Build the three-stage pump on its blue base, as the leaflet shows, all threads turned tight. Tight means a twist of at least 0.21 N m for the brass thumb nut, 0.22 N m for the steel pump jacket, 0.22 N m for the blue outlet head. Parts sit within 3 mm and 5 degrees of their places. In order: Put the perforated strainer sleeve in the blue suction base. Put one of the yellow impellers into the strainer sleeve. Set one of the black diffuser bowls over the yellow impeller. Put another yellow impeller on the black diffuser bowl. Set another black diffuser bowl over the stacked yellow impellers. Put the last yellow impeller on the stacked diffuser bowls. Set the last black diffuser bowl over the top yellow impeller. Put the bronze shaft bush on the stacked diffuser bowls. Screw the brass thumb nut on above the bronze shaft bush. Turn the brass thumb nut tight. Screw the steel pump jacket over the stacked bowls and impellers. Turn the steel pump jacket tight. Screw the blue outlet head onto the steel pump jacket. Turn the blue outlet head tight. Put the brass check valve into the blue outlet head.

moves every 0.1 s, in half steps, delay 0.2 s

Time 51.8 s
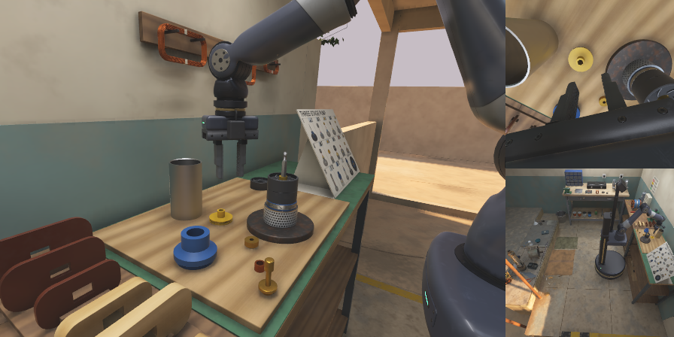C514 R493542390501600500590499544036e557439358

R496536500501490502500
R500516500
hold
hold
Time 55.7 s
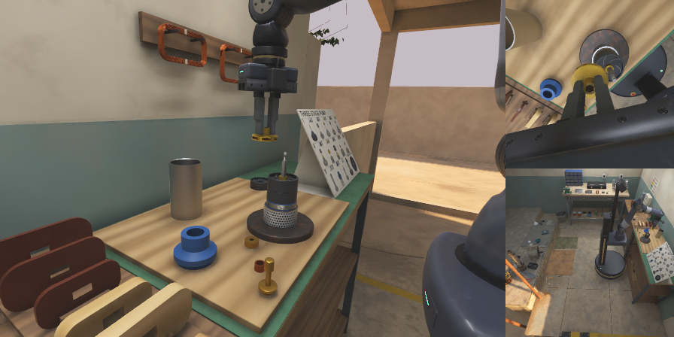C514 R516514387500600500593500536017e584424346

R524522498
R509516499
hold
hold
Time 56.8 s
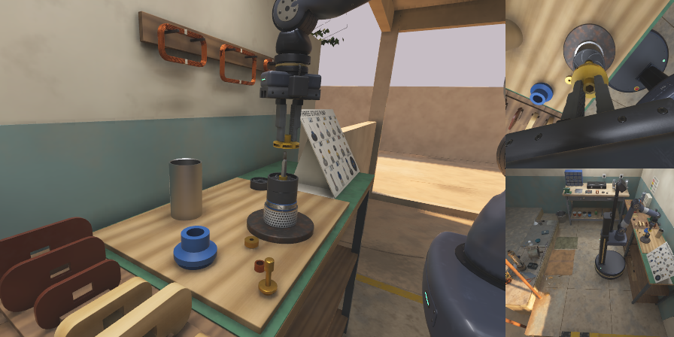C514 R523518386500600500596500528017e588423345

hold
R500508500500500500504
R501516502
R501520502
R503520501
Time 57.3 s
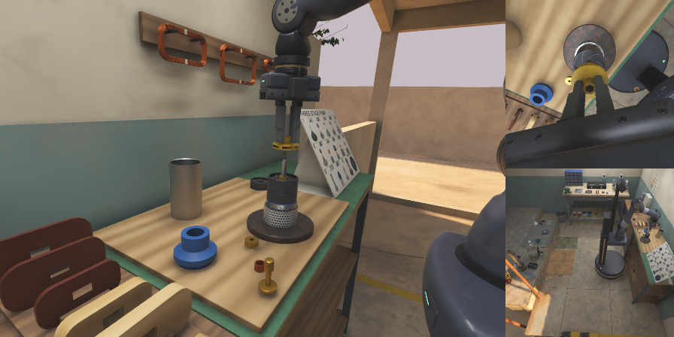C514 R523519386500600500596500528017e588423345

R502522499
R502524499
R500528500
R500530500
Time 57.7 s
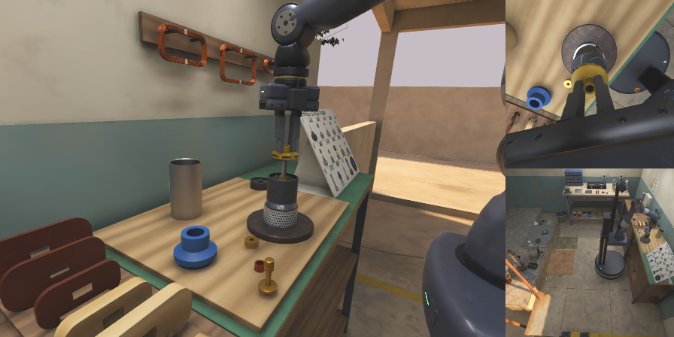C514 R523524386500600500596500528017e585424346

R501532502
R501530502
R501522502
R501514502
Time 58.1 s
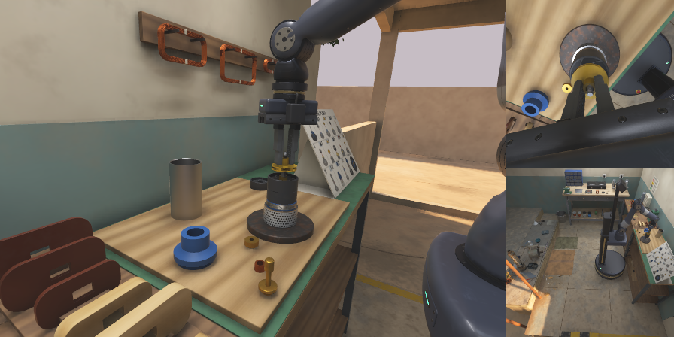C514 R523531386500600500596500528017e582425348

hold
hold
hold
R501500502500500500511
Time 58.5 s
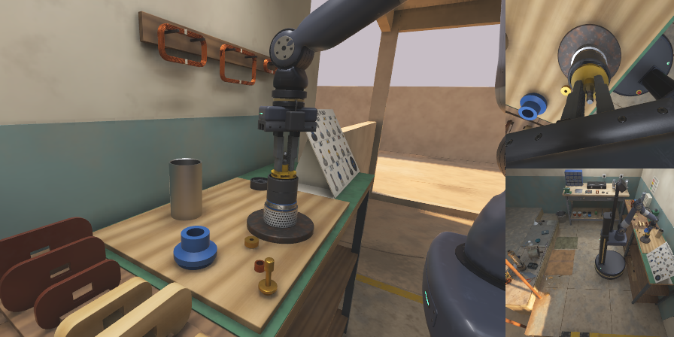C514 R523533386500600500596500528017e581425349

hold
hold
hold
R502488499
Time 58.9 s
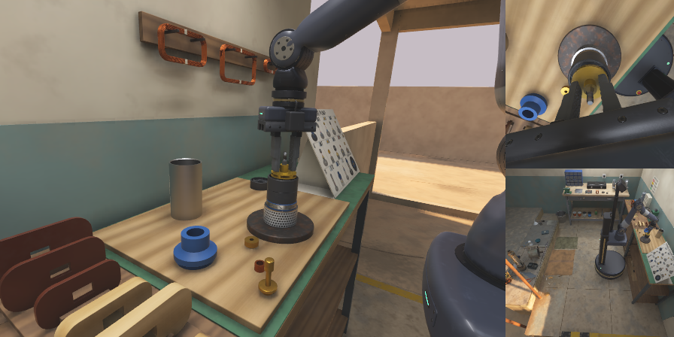C514 R523533386500600500596500528028e581425349

R502468499
R500454500500500500540
R502450503500502500540
R499464519501512502540
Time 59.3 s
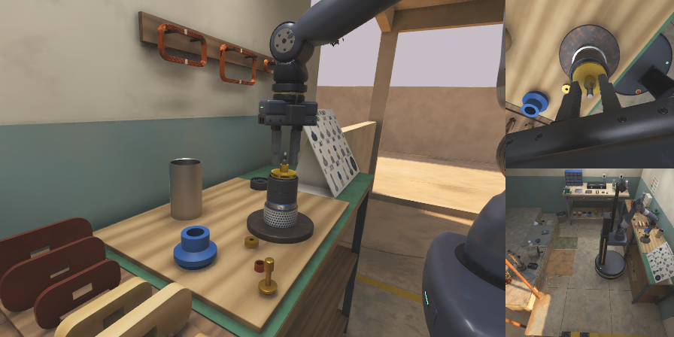C514 R523528386500600500596500528030e584424347

R496486544503530501540
R492508570504546500536
R488526588506556499500
R488536595506560499500
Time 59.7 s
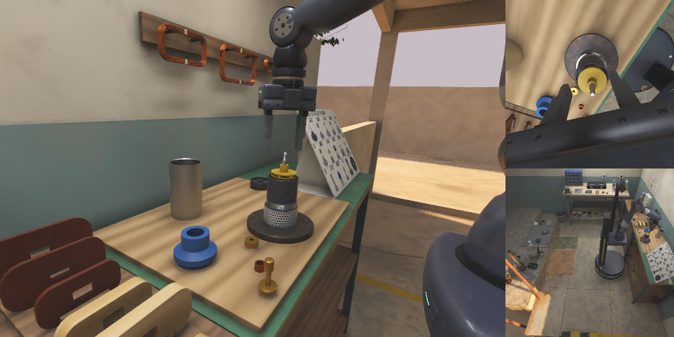C514 R522523393500600501599500513061e584424348

R490540594507560500500
R490542591507560500500
R491544593506562499500
R492546590505560497500
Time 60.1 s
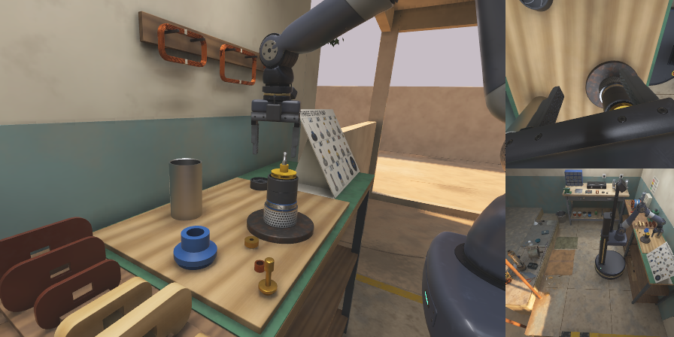C514 R519533415502600506593500463084e573432363

R491546588507558496500
R490546587507558496500
R492548586505558497500
R494550582504554495500
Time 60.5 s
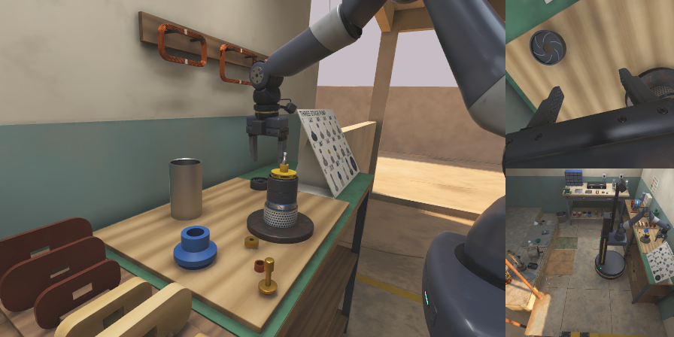C514 R517543435508599507567500426084e564444377

R494546573502548496500
R495538556503538498500
R498530536503526498500
R498518517502514499500
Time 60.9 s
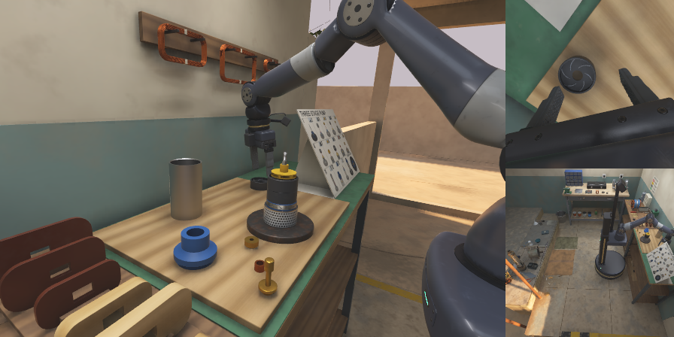C514 R516553451513599505536499407084e558459390

R500506507500506500500
hold
hold
hold
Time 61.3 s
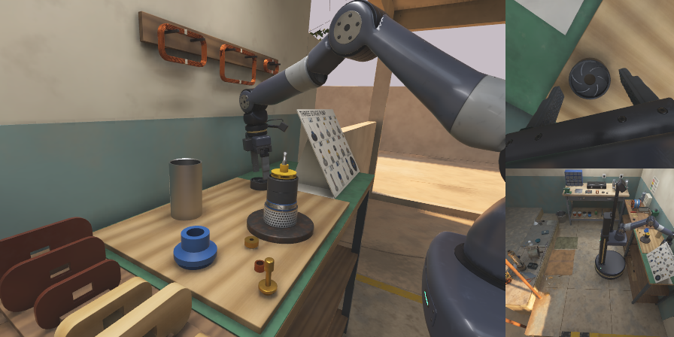C514 R516556454514599504530500405084e557462392

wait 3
R502498496
hold
R502498499
hold
R502502499
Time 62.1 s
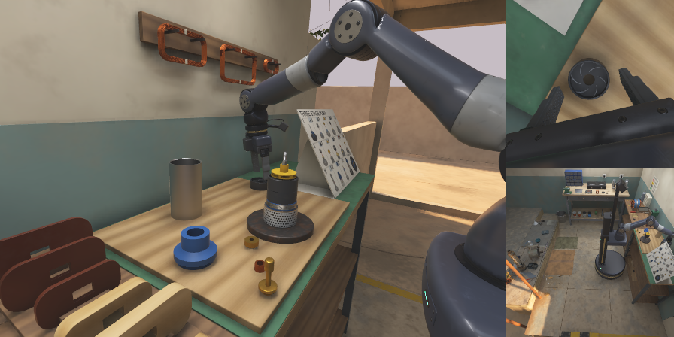C514 R516556453514599504530500405084e557462392

R500514500
R501526502
R501528502
R503524501500500500493
R502518499
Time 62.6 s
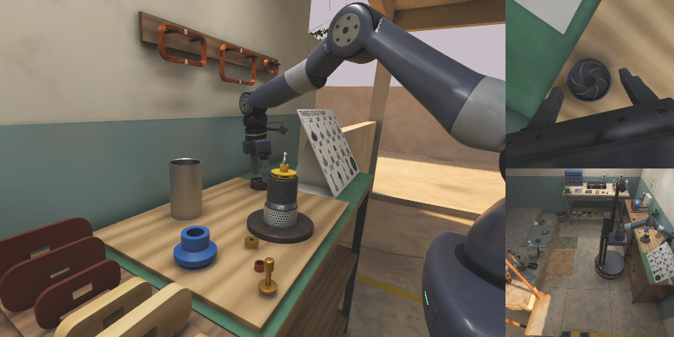C514 R516560454514599504530500405084e556465393

R500510500
hold
hold
R502498499501500502482
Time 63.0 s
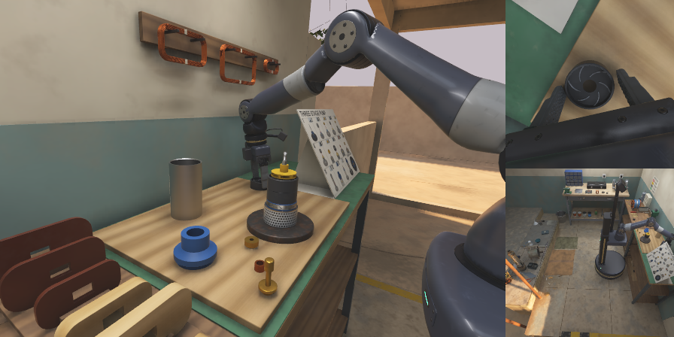C514 R516563454514599504530499405077e555466394

hold
hold
hold
R501494497500500500490
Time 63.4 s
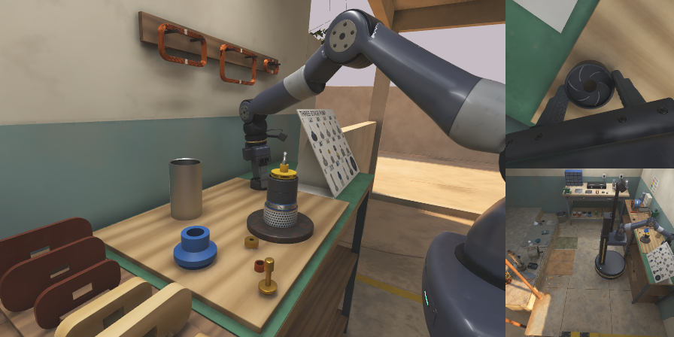C514 R516563454514599504530500405064e555466393

R502476492500500500490
R505454481500500500490
R508434458
R509424437
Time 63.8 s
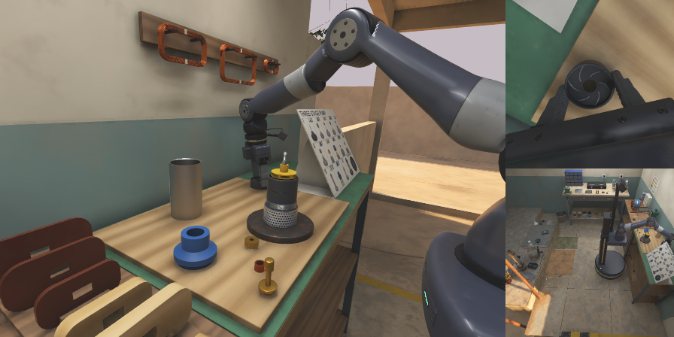C514 R516561453514599504530500405064e556464393

R509420423
R510424418
R512430417499500498500
R514430416
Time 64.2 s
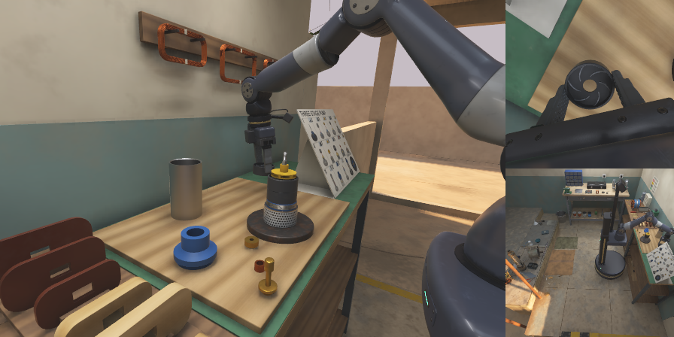C514 R517544439514599505530500405064e562446379

R512432412
R512434410
R513438411
R514438409
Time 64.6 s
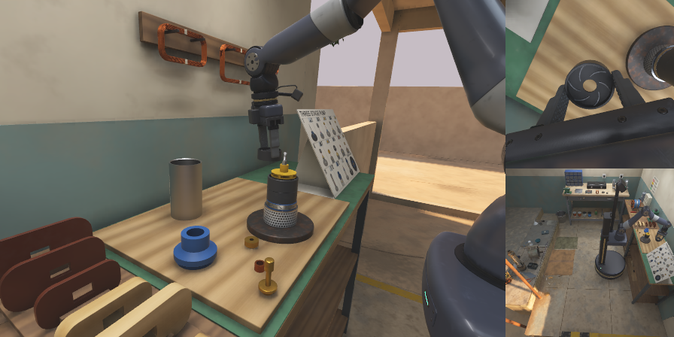C514 R519531423514599505530500405064e567437368

R513446407
R514454404
R512472410
R512492421
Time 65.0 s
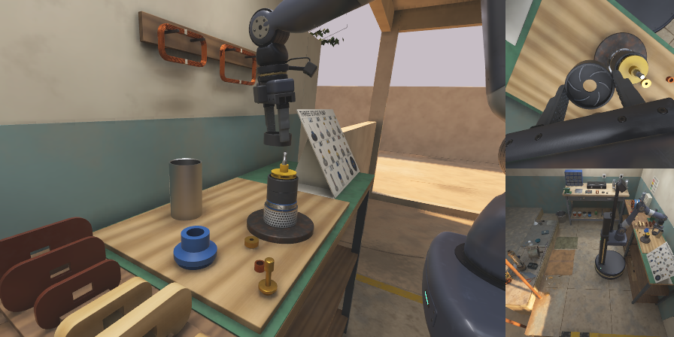C514 R522517400514599505530500405064e579426351

R506512450
R503522477
R501518495
hold
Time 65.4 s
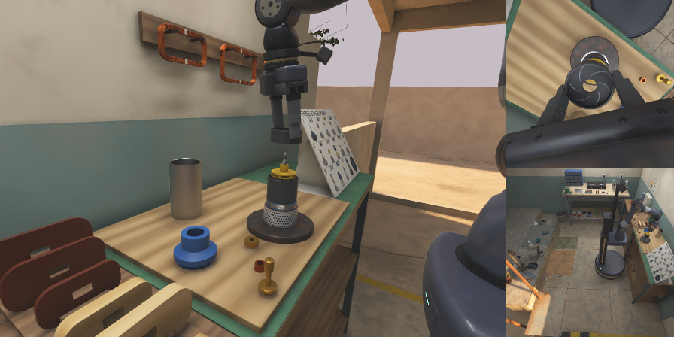C514 R523516386514599504530500405064e583424346

hold
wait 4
R501500502
hold
hold
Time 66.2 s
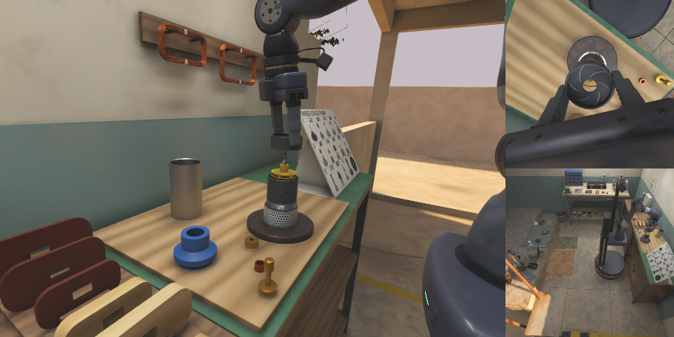C514 R523518386514599504530500405064e582424346

hold
R503508501500500500505
R502518499
R502532499
R500542500
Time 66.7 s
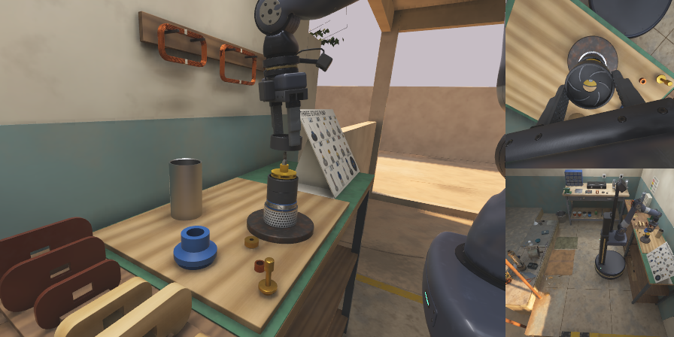C514 R523519386514599504530500405064e582425346

R501544502
R503540501
R503530501
R502520499
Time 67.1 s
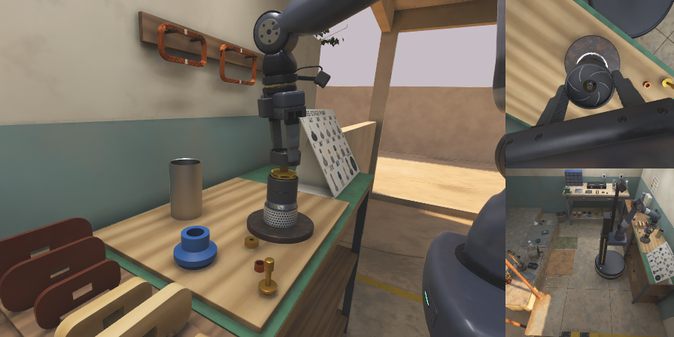C514 R523528386515599504530500405064e578426349

R500514500
R500512500
R503508501
hold
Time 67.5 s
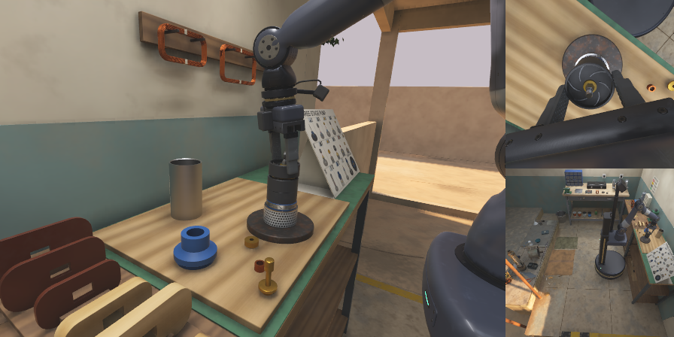C514 R523533386514599504530500405064e576427350

hold
hold
R502500499500500500512
hold
hold
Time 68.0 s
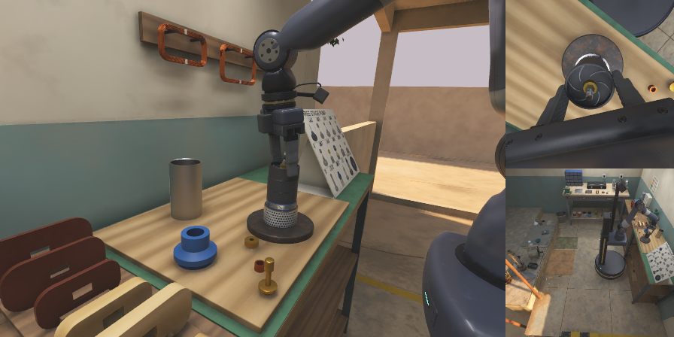C514 R523534386514599504530500405064e576427350

hold
R501488502
R501468502
R502448499
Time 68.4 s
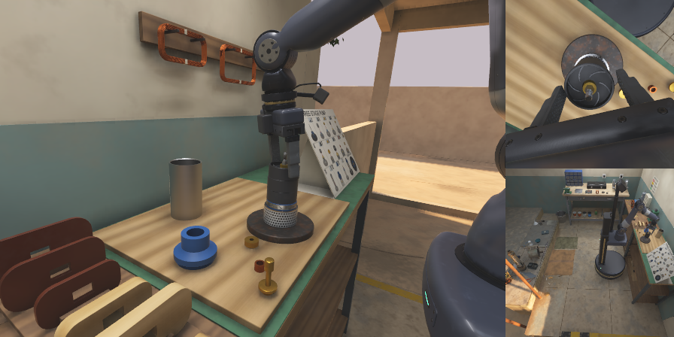C514 R523534386514599504530500405076e576427350

R501434495500498500500
R497438483499492503500
R489460465498482504500
R482494446499470505500
